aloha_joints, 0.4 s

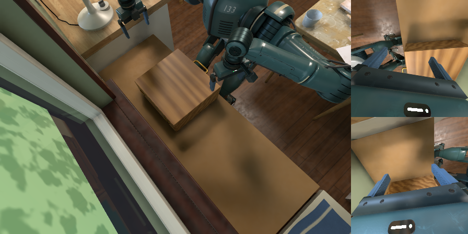R joints 126 57 -107 112 -67 96 -37, 393 -253 213, 0 -1 -100, -100 -1 0, 110. L joints 127 67 -97 130 -61 101 -42, 303 247 220, 0 0 -100, 95 -31 0, 110. Torso joints 263. Base. Camera 641 439 829, -15 -33 -93, -77 63 -10
[2.217, 1.162, -1.695, 2.271, -1.071, 1.760, -0.740, 1.00, 2.207, 0.999, -1.870, 1.962, -1.171, 1.679, -0.652, 1.00, 0.263, 0.000, 0.000, 0.000]

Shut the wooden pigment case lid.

[2.202, 1.310, -1.693, 2.127, -1.167, 1.903, -1.148, 1.00, 2.207, 0.999, -1.870, 1.963, -1.172, 1.679, -0.652, 1.00, 0.263, 0.000, 0.000, 0.000]
